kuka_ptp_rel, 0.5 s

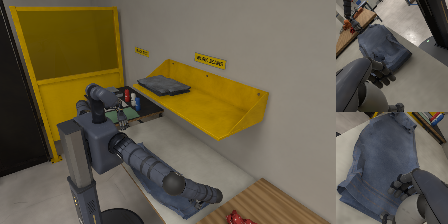R joints 24 93 -64 83 149 -64 -121, 316 -503 789, 2 10 -99, 17 98 10, 36, tips 15 24 123, 21 74 125, 4 76 125, -13 76 122, -28 78 109. L joints 63 74 -75 82 -52 90 73, 415 399 873, -5 -13 -99, 34 93 -14, 44, tips 15 -18 124, 21 -76 125, 4 -76 125, -13 -77 121, -28 -79 109. Torso joints 661. Base. Camera -398 -1003 1832, 62 64 -45, 72 -70 1

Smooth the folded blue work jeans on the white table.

R: PTP_REL {A1 -0.43, A2 -3.55, A3 -0.13, A4 -3.08, A5 -0.87, A6 -0.11, A7 -1.05}
R: GRIP(41.6)
R: SET_thumb({thumb_x -1.0, thumb_y -13.1, thumb_z 2.0})
R: SET_index({index_x 0.0, index_y 4.3, index_z 1.0})
R: SET_middle({middle_x 0.0, middle_y 2.3, middle_z 1.0})
L: GRIP(44.1)
